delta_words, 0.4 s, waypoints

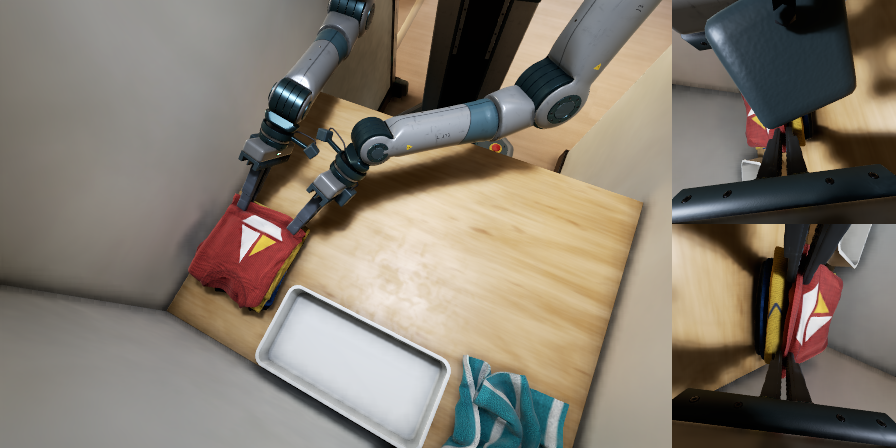R -303 732 315, -54 63 -56, -29 -77 -57, 8. L -182 732 252, -69 59 -43, 30 77 57, 8. Camera 812, -12 94 33, 99 12 0

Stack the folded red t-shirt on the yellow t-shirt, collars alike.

R left 1 up 1 tipaway 0 open 5 L up 1 open 6
